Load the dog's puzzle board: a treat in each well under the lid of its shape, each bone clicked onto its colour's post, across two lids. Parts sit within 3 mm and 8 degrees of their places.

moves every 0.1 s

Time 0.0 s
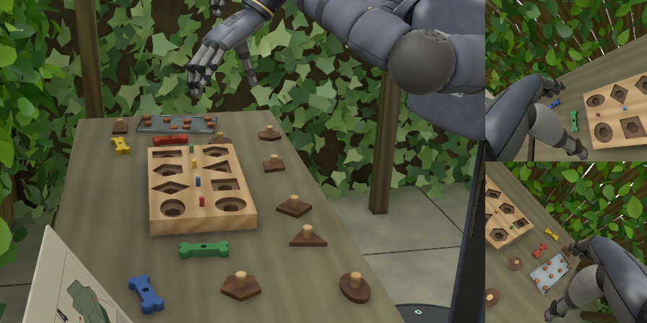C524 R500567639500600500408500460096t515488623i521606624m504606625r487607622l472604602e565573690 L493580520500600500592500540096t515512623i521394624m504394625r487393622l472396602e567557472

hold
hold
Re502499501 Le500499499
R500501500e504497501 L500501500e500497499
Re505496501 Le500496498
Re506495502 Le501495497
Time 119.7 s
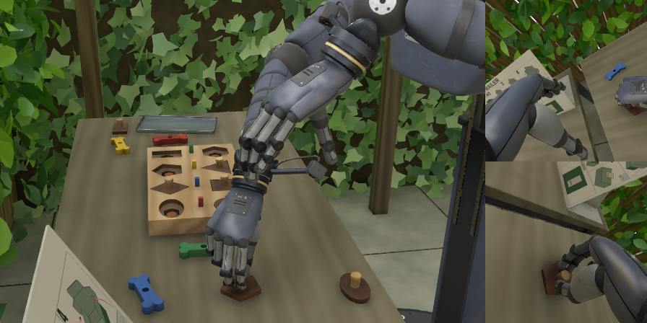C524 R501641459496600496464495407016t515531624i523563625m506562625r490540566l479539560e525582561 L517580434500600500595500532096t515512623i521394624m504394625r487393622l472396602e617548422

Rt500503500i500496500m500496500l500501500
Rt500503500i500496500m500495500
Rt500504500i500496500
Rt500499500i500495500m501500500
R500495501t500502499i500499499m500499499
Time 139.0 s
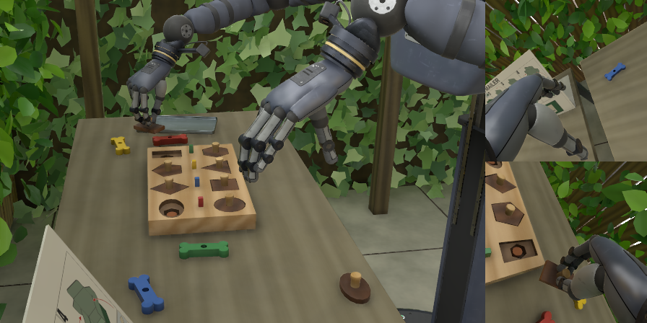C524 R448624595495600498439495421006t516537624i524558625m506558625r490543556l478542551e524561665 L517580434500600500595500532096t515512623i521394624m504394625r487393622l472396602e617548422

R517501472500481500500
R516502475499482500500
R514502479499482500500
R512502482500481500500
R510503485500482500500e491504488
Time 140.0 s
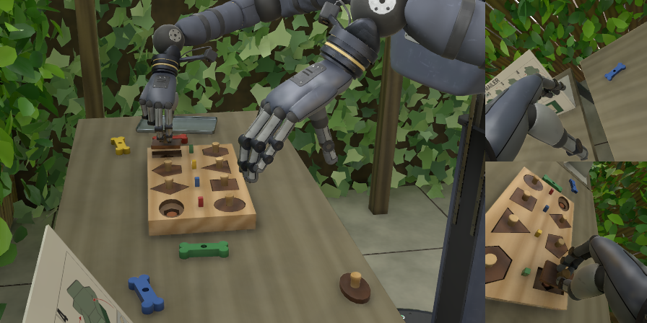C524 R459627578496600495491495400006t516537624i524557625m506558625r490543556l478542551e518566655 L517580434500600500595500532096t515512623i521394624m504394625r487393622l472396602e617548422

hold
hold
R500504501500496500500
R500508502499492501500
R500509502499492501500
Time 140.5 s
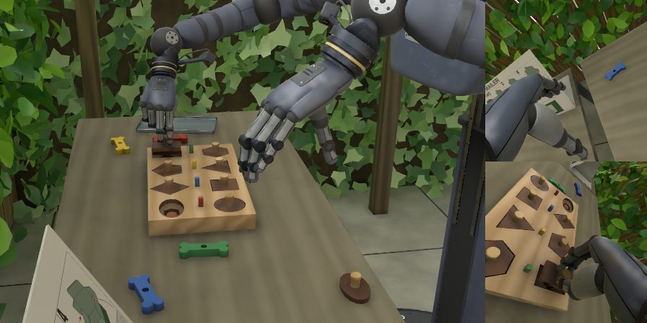C524 R459629578496600494499494400006t516537624i524557625m506558625r490543556l478542551e518568654 L517580434500600500595500532096t515512623i521394624m504394625r487393622l472396602e617548422

R500508502500494501500
R501508501
R500507500500499500500
R500506500
R500506500
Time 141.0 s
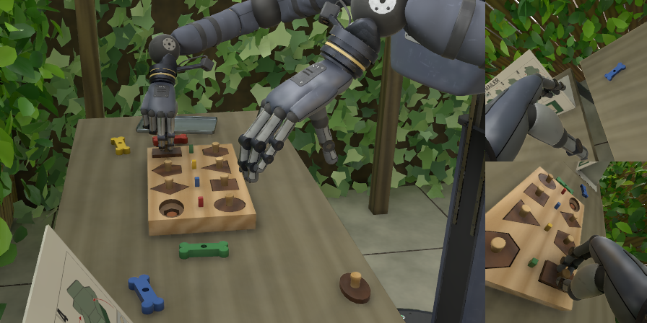C524 R459633579496600494503494400006t516537624i524557625m506558625r490543556l478542551e517570653 L517580434500600500595500532096t515512623i521394624m504394625r487393622l472396602e617548422

R500506500
R500505500
hold
hold
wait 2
Rt499509497i498494498m500494497 Li501500500r500508501l500501501
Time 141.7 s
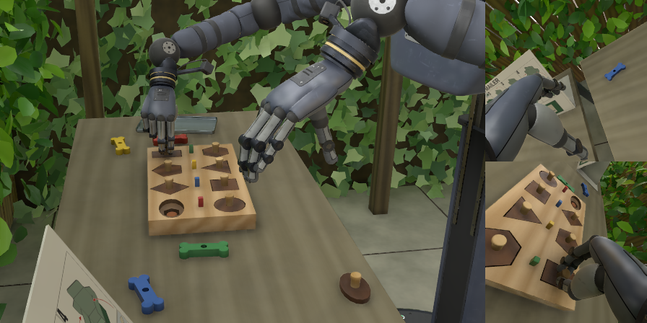C524 R459635579496600494503494400006t516537624i524557625m506558625r490543556l478542551e518571652 L517580434500600500595500532096t515512623i521394624m504394625r487393622l472396602e617548422

Li502500500m501500500r500538496l502520507
Li502500500m502500500r502563471l505552499
Lr502554450l507563471
Lr502528451l505542452
Li501500500r501505472
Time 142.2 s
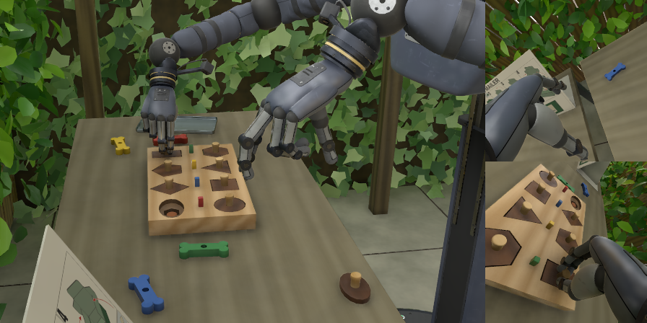C524 R459635579496600494503494400006t515536624i523557625m506558625r490543556l478542551e518571652 L517580434500600500595500532096t515512623i523394624m506394625r490460577l479462579e617548422

Ll500500484
Lr500499497l501500498
Rt500505499i500497499m500497499 Lt500498501i500501501m500502500r500500498l501500498
Rt499500500i500499500m500499500 Lr500500499
Rt500499500i500502500m500502500 Ll500499497
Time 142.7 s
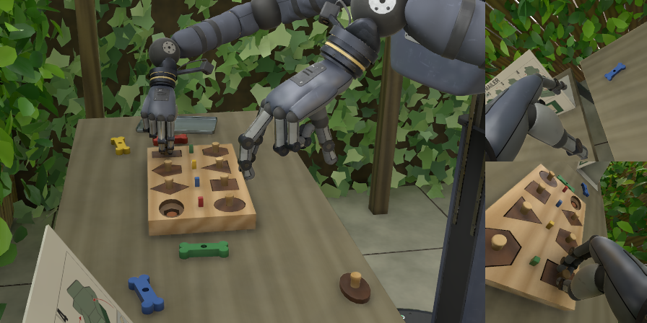C524 R459635579496600494503494400008t515535624i524557625m506558625r490543556l478542551e518571652 L517580434500600500595500532096t515511623i524396625m506395625r490460566l479461561e617548422

Rt500497500i499503500m500503500
Rt500497500i500504500m500503500 Ll500500499
Rm500502500
Rr500499502l500499501
Ri500501500m500501500r500497503l501498505
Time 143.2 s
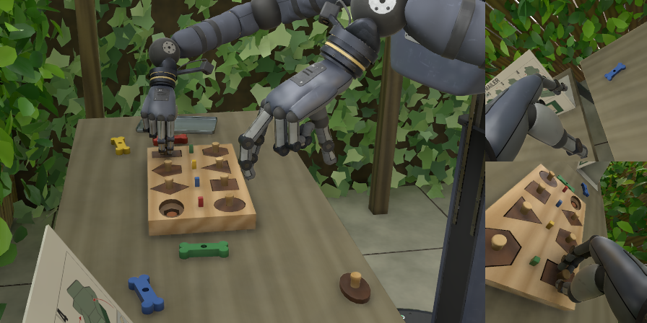C524 R459635579496600494503494400015t514532624i523562625m506562625r490543556l478541551e518571652 L517580434500600500595500532096t515510624i524398625m506396625r490460566l479461560e617548422

R500496500i500501500m500501500r500498506l500499504 L503503502t500489501i500507500m500508500
R500487500501500499500t500499500r500499504l501498504 L507508506500502500500t500486501i500510500m500512500
R500479500503500498500t500493500i500507500m500507500l500499504 L514516511499503501500t500487500i500510500m500512500
R500474499504500498500r500500502l501499504 L521523516499504501500t500490499i500509499m500512500
R500476499503500498500r500500502l500501503 L525529520500505501500t500489500i500511500m500512500
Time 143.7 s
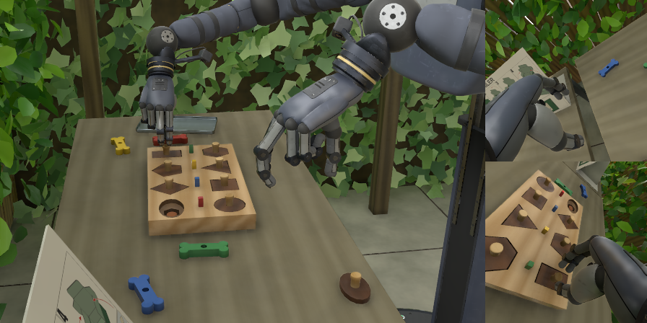C524 R459627579498600498503498400025t514527624i523567625m506567625r490541562l478539558e516567653 L523586438499600499596501528070t515495624i524409626m506409625r490460566l479461560e623549422

R500482500502500498500r500500502l501500502 L527534523500505501500t500486500i500511500m500512500
R500490500r500500502l500500501 L528538524499505501500t500487500i500512500m500512500
R500496500r500500502 L528539524499505500500t500490500i500512500m500512500
Rr500500502 L527540522500505500500t500492500i500512500m501511500
L525541521500505501500t501489498i500506499m500506498r500500499l500500499
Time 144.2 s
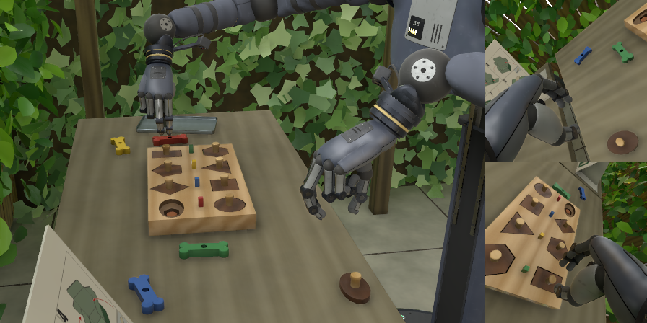C524 R459622579500600500503500400029t514525624i523569625m506569625r490541565l478539559e516566652 L537606450498600498598503519035t515478624i524428626m506428625r490460566l479461560e636552423

L523541519499505501500t499500500i500503500m500503500r501500500l501500500
R500500500501500500500 L519539515499505501500t500493498i500506499m500505499r500500499
L514535511500505501500t502477492i498514496m500513496r500500498l500500498
L509530508500505500500t501494499i500503499m500503499r499500500l500500499
L505523504499504500500t499508502i501495501m500496501r500500501l500500501e497503500
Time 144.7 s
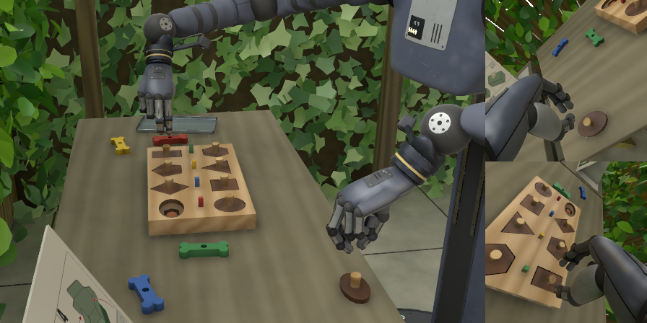C524 R459622579500600500503500400029t514525624i523569625m506569625r490541566l478539559e515565652 L547626458496600497599504509004t517459620i522441623m506440622r490460565l479461558e641556424

L502517502499503500500m500492503
L500509500500502501500l500500501
R500500500 L501504500t500503501
L501501500
hold
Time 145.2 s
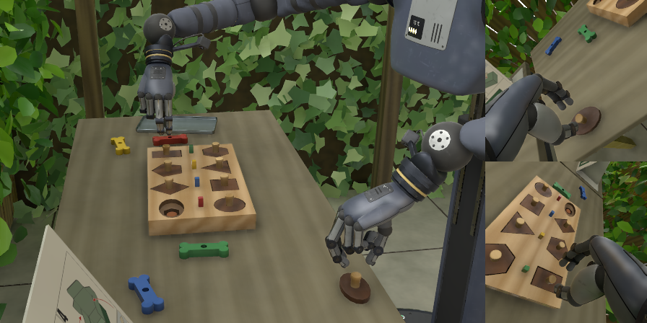C524 R459622579500600500503500400029t514525624i523569625m506569625r490541566l478539559e515565652 L547631458495600497600505506028t515475624i524432625m506432625r490460566l479461560e640556424

hold
L500508500
L500517500t500497500i500503500m500503500
L500519500t500495499i499501500m500501500
L500516500t500496500i500502500m500503500
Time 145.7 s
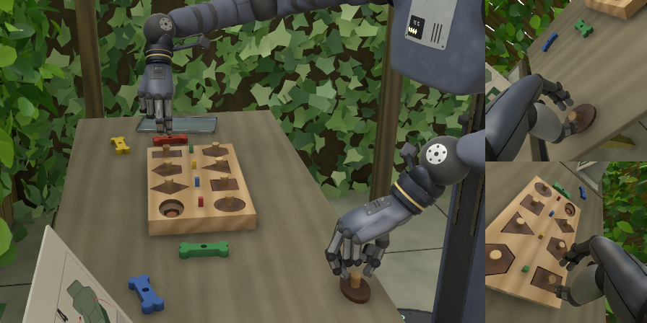C524 R459622579500600500503500400029t514525624i523569625m506569625r490541566l478539559e515565652 L547638458495600497600505506023t515471624i524434625m506434625r490460566l479461560e639559424

L500512500t500495500i500504500m500504500
L500508500
Lt500496500i500504500m500505500
L500501500t500496500i500504500m500505500
Lt500496500i500504500m500505500
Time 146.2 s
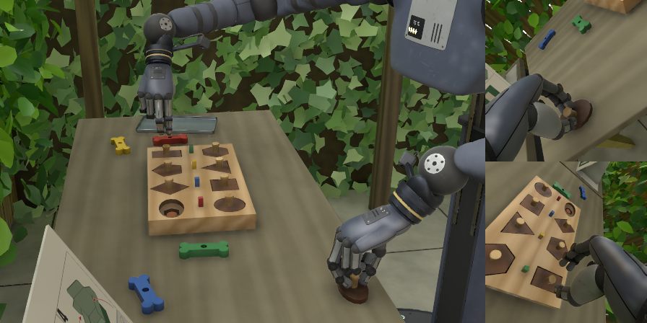C524 R459622579500600500503500400029t514525624i523569625m506569625r490541566l478539559e515565652 L547641458495600497600505506011t515466624i524439625m506441625r490460566l479461560e638561424

Lt500496500i500504500m500505500
Lt500499500m500505500
Lt500501500i500499500m500505500
L500498500t500496498i499502499m500501499
L500491500t501490497i499503499m500501498r500500498l500500498
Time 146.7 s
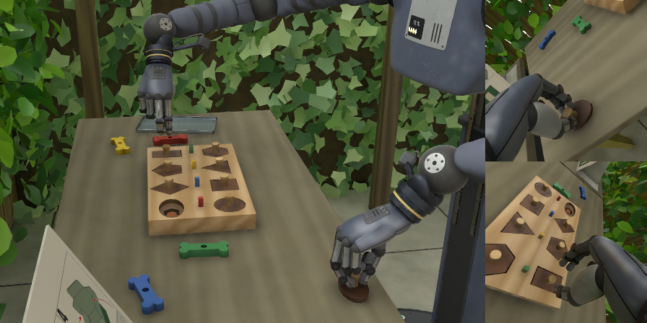C524 R459622579500600500503500400029t514525624i523569625m506569625r490541566l478539559e515565652 L547640458495600497600505506008t515466624i524441625m506444626r490460566l479461560e638561424

L498482502t501489497i499504499m500501498r500500497l501500497
L489474507m500503499
L480470514t501493498i499506498m500503499r500500497l501499497
L468473521r500500497
L460481527500501499500l500500498
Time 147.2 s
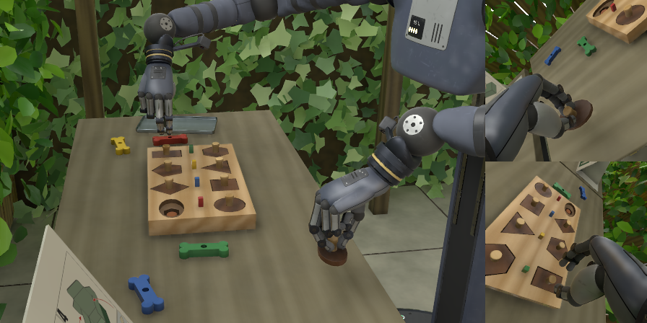C524 R459622579500600500503500400029t514525624i523569625m506569625r490541566l478539559e515565652 L537627466495600497600505506006t515463624i524440625m506445625r490460561l479460555e631561424

L455488529t501492498r500500497l500500498e446517504
L454493530l500500498e443516509
L454496530r500499497l500499498e445515513
L455498531500501501500l500499498
L455499531t501491497i499507498m500503499r500499498
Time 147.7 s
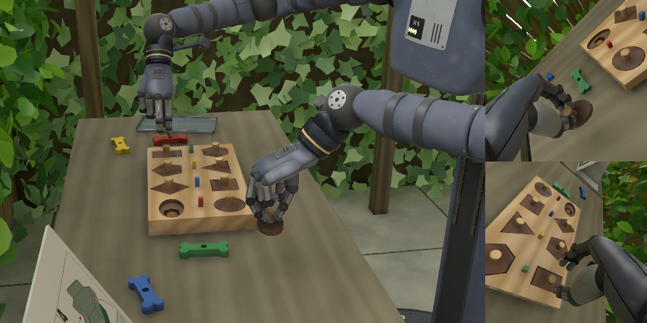C524 R459622579500600500503500400029t514525624i523569625m506569625r490541566l478539559e515565652 L512624482496600497600504504006t515463624i524440625m506445625r490459558l478459552e602570430

L454500530t501490497
L454500530i498507498r499499499l500499499
L455500531e454503529
L455499531r499499499
L455499530
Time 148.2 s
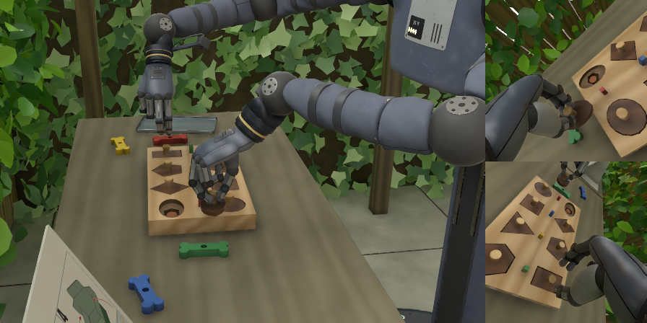C524 R459622579500600500503500400029t514525624i523569625m506569625r490541566l478539559e515565652 L487624499496600497600504504005t515463624i524440626m506445625r490458556l478458551e576573445

L458500528500501501500
L462501525
L469502520
L476503516
L484506510
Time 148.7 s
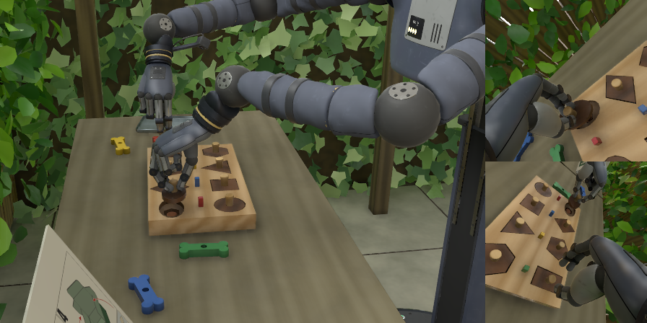C524 R459622579500600500503500400029t514525624i523569625m506569625r490541566l478539559e515565652 L470625511496600497600505503005t515463624i524440626m506445625r490458556l478458551e561574463

L491507505
L497505502
hold
hold
L502504499501497501500
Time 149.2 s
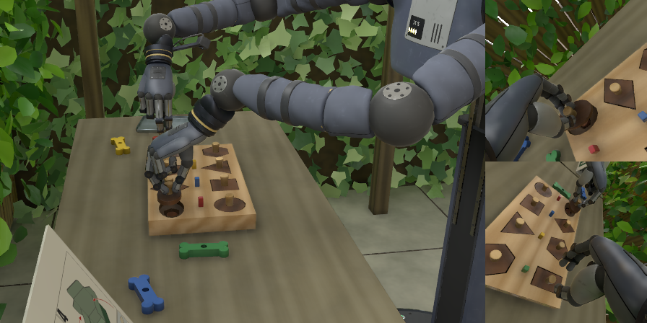C524 R459622579500600500503500400029t514525624i523569625m506569625r490541566l478539559e515565652 L468627512495600497600505504005t515463624i524440626m506445625r490458556l478458551e560575466

L503507498503495502500e504504497
L503508498503495502500
L502508499503495502500
L502508500
L501506500
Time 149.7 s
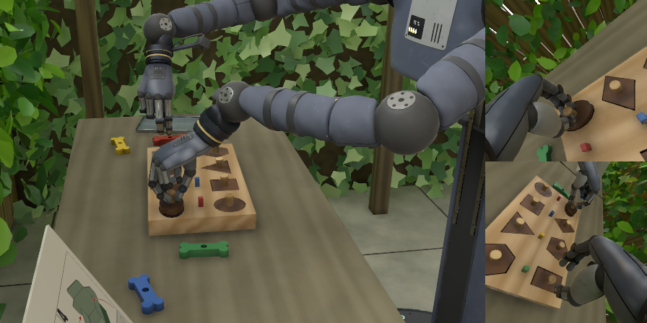C524 R459622579500600500503500400029t514525624i523569625m506569625r490541566l478539559e515565652 L469631512492600501599508512005t515463624i524440626m506445625r490458556l478458551e562578465

L500506500
L500506500
L500506500
L500505500
L500503500
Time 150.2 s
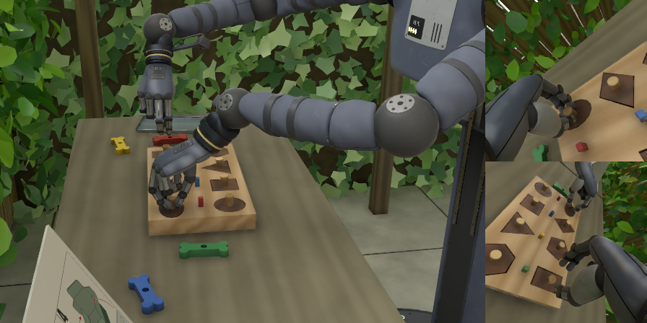C524 R459622579500600500503500400029t514525624i523569625m506569625r490541566l478539559e515565652 L469635512492600501599508512005t515463624i524440626m506445625r490458556l478458551e562579466

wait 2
Lt501493498i499506498m500502499r500499500
Lt500498499i500502499m500501499
Lt500501500i500499500m500499500r500501500
Lt500502500i500498500m500498500r500501500
Lt500503500i500496500m500496500
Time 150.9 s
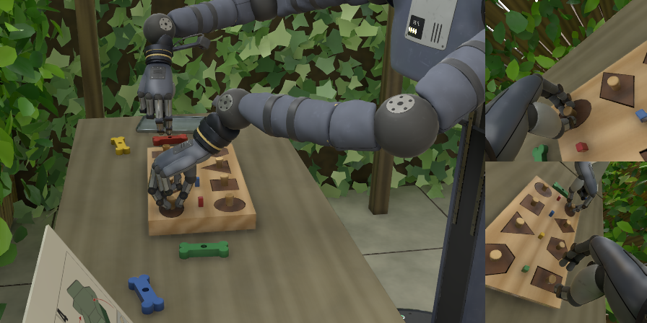C524 R459622579500600500503500400029t514525624i523569625m506569625r490541566l478539559e515565652 L469635512492600501599508512009t515465624i524438626m506443625r490459556l478458551e562579466

Lt500504500i500496500m500495500
Li500497500
Li500501500m500496500r500501502l500501501
L501499500r500501506l500500503
L501491500l500501504
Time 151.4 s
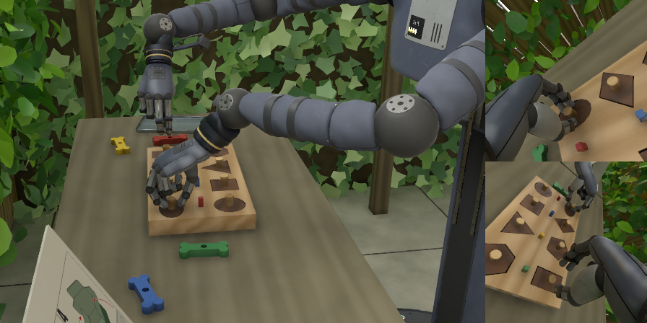C524 R459622579500600500503500400029t514525624i523569625m506569625r490541566l478539559e515565652 L469634512492600501599508512016t515468624i524437626m506437625r490460560l478459553e562579466

L500483497t500505500i500497500m500496501l501503504
L498479485500498500500t500509500i500492500m500491501r500500502l501502505
L498480471500496499500r500500502
L496486457500494499500m500495500r500500502e506487481
L496495448500493499500r500500502l500500502
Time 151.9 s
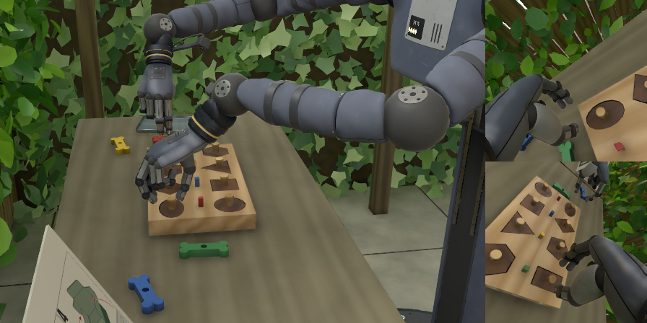C524 R459622579500600500503500400029t514525624i523569625m506569625r490541566l478539559e515565652 L468625497493600500598507519033t515477624i524429626m507429626r490460564l479461559e564574460

L496500445500493499500r500500502
L495501446500493499500
L495501445500493499500
L496503447500493499500e506494491
L496506450500492500500e503495494
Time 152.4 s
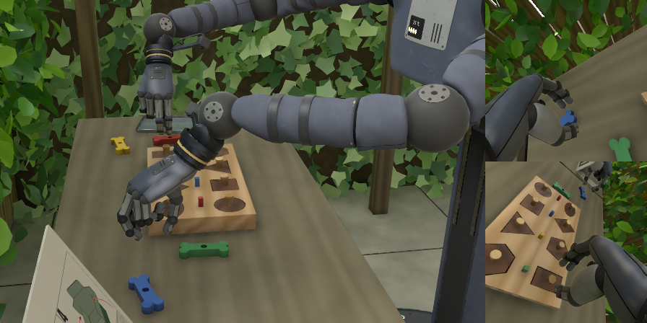C524 R459622579500600500503500400029t514525624i523569625m506569625r490541566l478539559e515565652 L465626468495600500595505532033t515477624i524429626m507429626r490460566l478461560e568571453

L496507455500492500500
L497510464500493499500
L498512474499493499500
L499513485499495500500
L499510493500496500500
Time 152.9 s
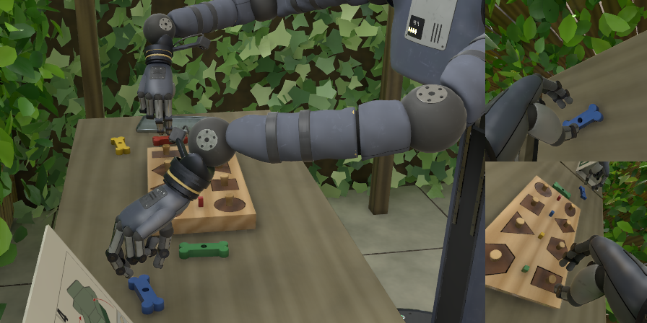C524 R459622579500600500503500400029t514525624i523569625m506569625r490541566l478539559e515565652 L464632453496600499591504542033t515477624i524429626m507429626r490460566l478461560e567572454

L500506498
hold
hold
hold
L500509500
L500517500t500497500i500503500m500503500
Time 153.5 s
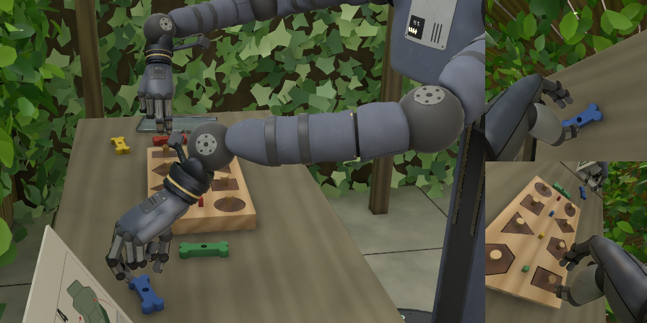C524 R459622579500600500503500400029t514525624i523569625m506569625r490541566l478539559e515565652 L463635453496600499590504544033t515477624i524429626m507429626r490460566l478461560e567573455

L500519500t501495499i499503499m500503499l501500499
L500516500t500497500i500504500m500504500l501500500
L501512500t500496500i500505500m500505500
L501508500
L500503500t500497500i500505500m500505500
